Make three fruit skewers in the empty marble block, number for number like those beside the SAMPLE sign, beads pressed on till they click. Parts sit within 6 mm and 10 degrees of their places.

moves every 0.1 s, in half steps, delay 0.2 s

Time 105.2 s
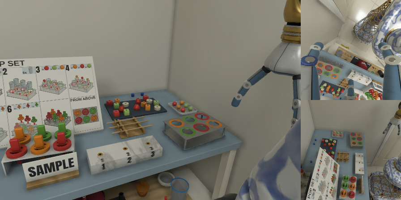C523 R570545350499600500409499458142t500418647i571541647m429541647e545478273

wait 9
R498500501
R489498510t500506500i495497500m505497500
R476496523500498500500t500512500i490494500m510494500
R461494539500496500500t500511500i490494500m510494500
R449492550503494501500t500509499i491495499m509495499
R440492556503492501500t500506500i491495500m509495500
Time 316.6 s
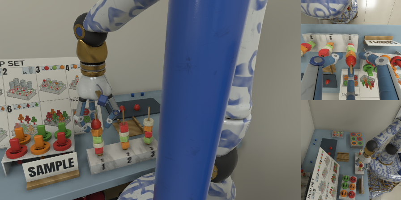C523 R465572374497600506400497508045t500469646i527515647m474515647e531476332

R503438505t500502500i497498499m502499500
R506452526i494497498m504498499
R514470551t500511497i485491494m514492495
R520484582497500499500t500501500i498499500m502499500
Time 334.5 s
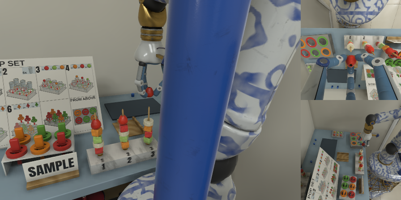C523 R501553390500600500400500508025t500480646i518510646m483510647e547477324

hold
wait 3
R501516497
R502532495
R502536495
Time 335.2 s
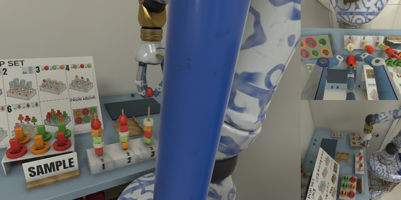C523 R501553390500600500400500508025t500480646i518511646m483510647e547477324

R502532499
R501528502
R501528502
R500538500
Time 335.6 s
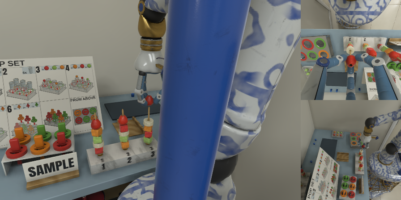C523 R501560389500600500400500508025t500480646i518510646m483510647e546477325

R501546502
R501544502
R501534502t500502499i498499499m503498498
R500520500t500501500i499500500m501499500
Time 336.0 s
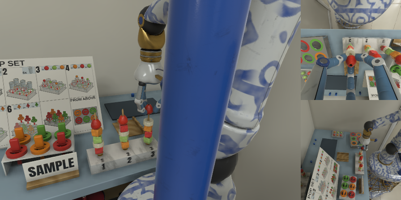C523 R501569390500600500400500508025t500480646i518511646m483509647e543476327

R500508500t500499500i501500500m499500500
Rt500499500i501501500m499501500
Rt500498500i502501500m498501500
Rt500498500i502501500m498502500
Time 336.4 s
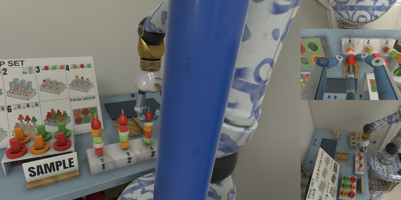C523 R501573390500600500400500509027t500479647i519511646m482510647e542476328

Rt500494500i505503500m494504500
Rt500492500i506504500m492505500
Ri505503500m494504500
hold
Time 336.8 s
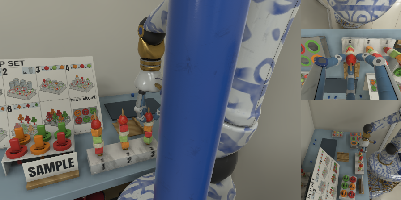C523 R501573390500600500400500509035t500474647i522513646m478513647e542476328

hold
hold
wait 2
R500476500
R500452500
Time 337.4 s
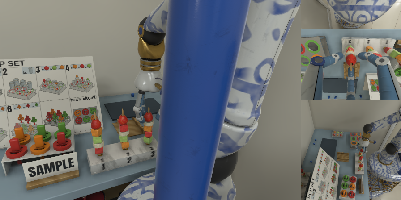C523 R501573390500600500400500509045t500470647i526515646m473516647e542476328

R502438499
R501438502t500503500i498499500m503498499
R500454509501506502500t500505500i496498500m505497499
R501474520503516505500t500505500
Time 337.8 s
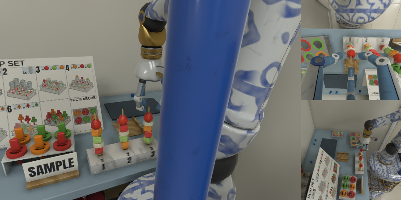C523 R502561390500600500400500508044t500470647i526515646m474515647e545477324

R500486547506524508500t500504500i496497500m504498500
R500488569508530512500t500507498i492495497m508495497
R499492580508534512500t500501500i499499500m501499500
R499494580509536513500
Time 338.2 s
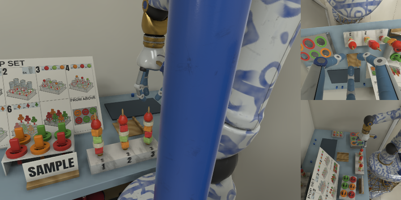C523 R501557399495600504403494524031t500477646i520512646m480512646e543476326

R501498580509536513500
R500500578510534515500
R499500576510534515500
R500502573508536516500
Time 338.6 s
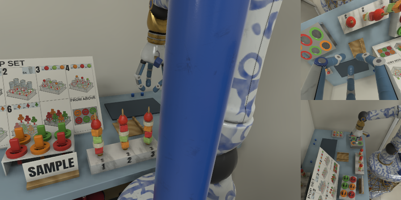C523 R501556416487599511413483547032t500476647i521512646m480512646e535476333

R501504571506536517500
R501504571506534517500
R499504572504534518500
R499506572505534520500
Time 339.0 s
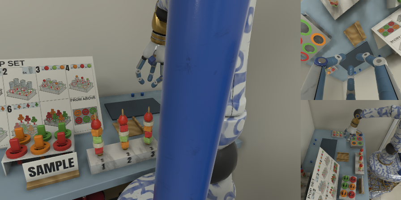C523 R500557431480596519430472566032t500476647i521512646m479512646e527476341

R499508572505534520500
R501508571503532521500
R499510572502532521500e466518550
R500514573502532521500e467520552
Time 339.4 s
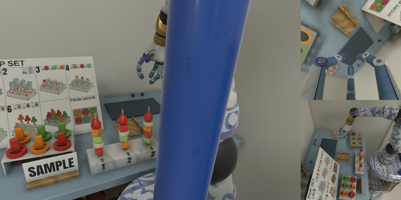C523 R500558446472592526452463580032t500476647i521512646m479512646e521479351

R498514574502532521500
R500516578502532523500
R499520580501532524500
R498524581501530524500
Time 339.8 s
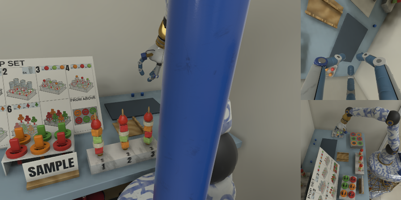C523 R500561462465588533478458588032t500476647i521512646m479512646e515484363

R498530588499530525500
R500536591499530525500
R500546596499528525500
R497554595499526525500
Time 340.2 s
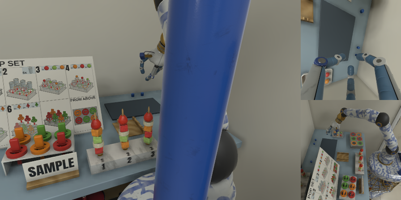C523 R499567483458581540508459591032t500476647i521512646m479512646e513493378

R498562592500522522500
R497570586500518518500e507578574
R498578577499516516500e507582568
R498582568500514513500
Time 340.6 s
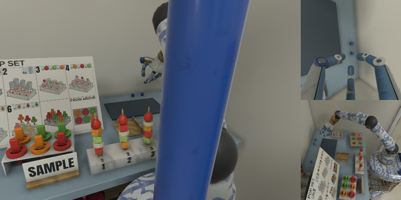C523 R499579500454577544525463590032t500476647i521512646m479512646e514508395

R500568549501510511500
R501550529502506508500
R500528513
R498512505
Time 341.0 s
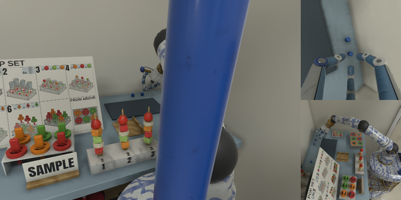C523 R498593510451574547534467588032t500476647i521512646m479512646e516521404

hold
R500502500
hold
R500500500
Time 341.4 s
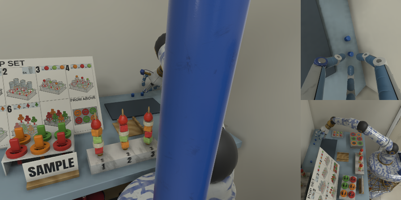C523 R498594511451573547534466588032t500476647i521512646m479512646e517523405

hold
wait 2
R494512514
R487526529500502500500
R481536534
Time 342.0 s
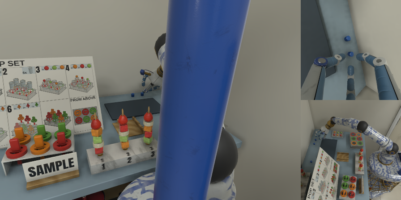C523 R498595512451573547534466588032t500476647i521512646m479512646e517524406

R478536528
R481528520
R485520514
R493508508
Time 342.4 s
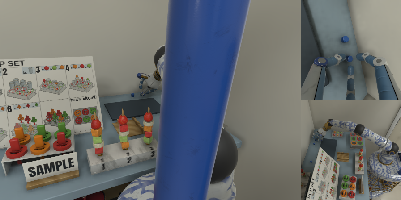C523 R494602518452574547535467588032t500476647i521512646m479512646e517535410

hold
hold
Rt500502500i498499500m502499500
R500502500t500504500i496498500m504498500
Rt500504500
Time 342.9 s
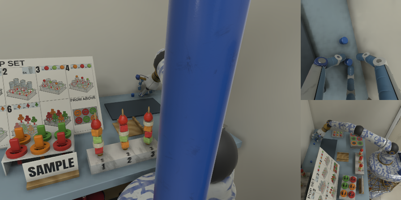C523 R493603519451573548535466587031t500477646i521512646m480512646e517536411

Rt500504500i496498500m504498500
Rt500504500i496498500m504498500
Rt500504500i496498500m504498500
Rt500502500i496498500m501499500
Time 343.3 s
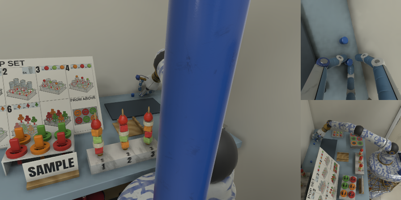C523 R493604519451573548535466587022t500482646i517510646m484510646e517537411

Rt500499500i496497500m499500500
Ri496497500
Ri496497500
Ri496498500
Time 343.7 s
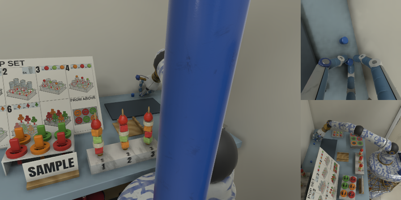C523 R493604519451573548535466587018t500482647i512507647m484510647e517537411

Ri496498500
Rt500502499i498499498m503498498
Rt500504499i496498497m505497498
hold
Rt500503499
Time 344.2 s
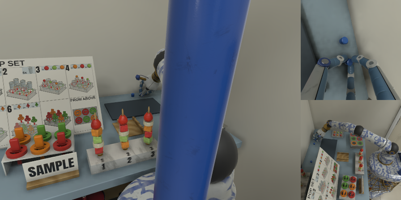C523 R493604519451573548535466587014t500483646i509505646m485509646e517536411

hold
hold
R500478500
R499456498
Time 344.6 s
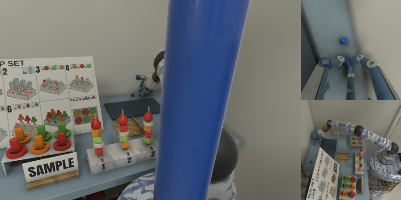C523 R493604519451573548535466587014t500483646i509505646m485509646e517536411

R500442487500498500500
R503444470500496500500
R504454440500492500500e485418461
R506468412499490498500e481406447
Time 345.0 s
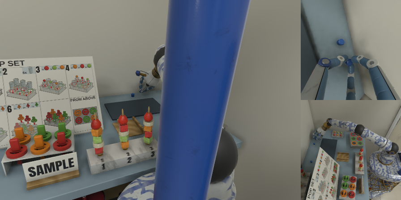C523 R493595517451573548534466588014t500483646i509505646m485509646e516528408

R506482395499488498500t500503499m505497498
R506492390497486499500t500504498i496498498
R507500392497486499500
R507504392497488499500i495498498
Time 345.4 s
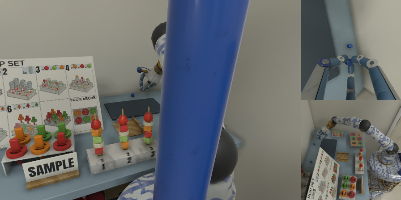C523 R494589499448573545528465589013t500483646i509505646m485509646e514509396

R505508393497488499500
R506514399497490499500
R504516422497492499500e503472470
R504514449m505496497
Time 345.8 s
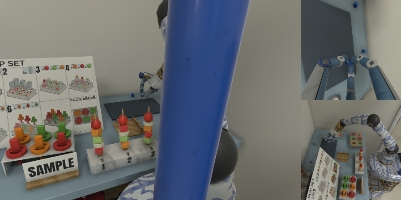C523 R496590477445573541521465591013t500484646i508505646m485509646e517496384

R500510473
R501508488
R500504496498498501500t500502499i497499499m504497498
hold
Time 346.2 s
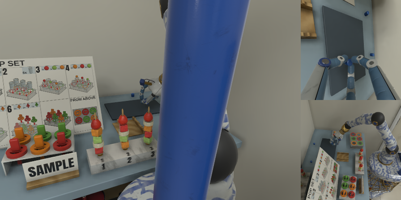C523 R496592467444573539519465592013t500484646i508505646m485509646e517494382

hold
Rt500503499
hold
hold
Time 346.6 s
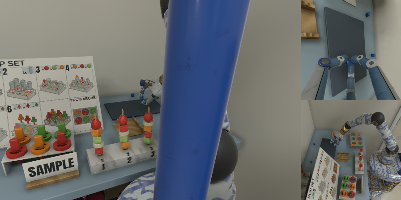C523 R496593467444573538519466592014t500483646i509505647m485509646e517494382

hold
R500514500
R500530500
R500536500
R500532500
